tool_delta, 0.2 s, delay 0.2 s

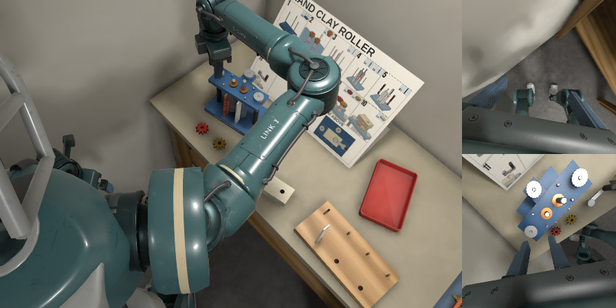R -17 786 641, 1 100 0, 31 -1 -95, 34. L -349 959 378, 2 98 17, 99 1 -13, 110. Base. Camera 981, 3 89 45, 100 -3 0

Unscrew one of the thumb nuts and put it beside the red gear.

R513489495501499581500 L500500500 B500500500
